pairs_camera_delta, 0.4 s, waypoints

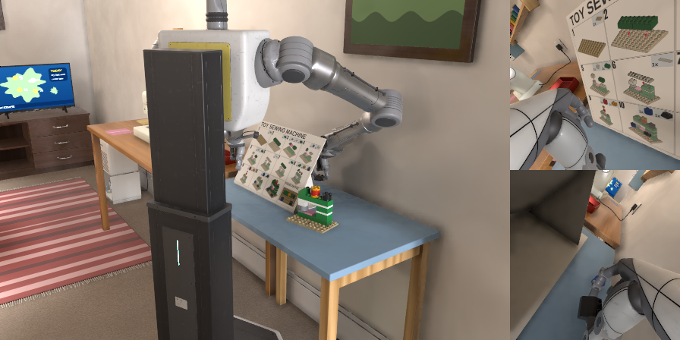R 278 34 1969, 1 95 32, -50 -27 82, 13, tips 16 29 122, 28 69 123, 7 48 69, -11 46 60. L -62 -11 1899, 1 95 31, -1 31 -95, 29, tips 15 -19 122, 17 -81 123, 7 -47 80, -11 -44 71. Base. Camera 687, -1 -95 -31

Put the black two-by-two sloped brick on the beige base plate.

R: position x=+6 y=-79 z=-50 rotation rx=-0.2 ry=-0.1 rz=+0.1 grip=-13 thumb thumb_x=+7 thumb_y=+23 thumb_z=-8 index index_x=-5 index_y=-23 index_z=-13 middle middle_x=+0 middle_y=+1 middle_z=-1 ring ring_x=+0 ring_y=+1 ring_z=+0 | L: position x=+0 y=+0 z=+0 rotation rx=+0.0 ry=+0.0 rz=+0.0 grip=-1 thumb thumb_x=+0 thumb_y=+0 thumb_z=+0 index index_x=+0 index_y=-1 index_z=+0 middle middle_x=+0 middle_y=+0 middle_z=+0 ring ring_x=+0 ring_y=+0 ring_z=+0 | base forward=+0 left=+0 turn_left=+0.0
